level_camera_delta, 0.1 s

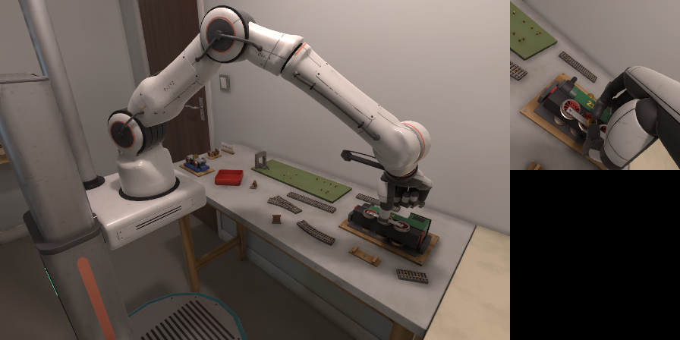R 363 439 630, 1 100 1, 65 -2 76, 2, tips 25 49 154, 27 81 156, 9 64 92, -14 60 82, -31 58 74. Camera 1376, -1 42 91, 100 2 0

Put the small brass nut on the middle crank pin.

R500500500500500500502t492499500i507501500m500499503r500500503l501500503
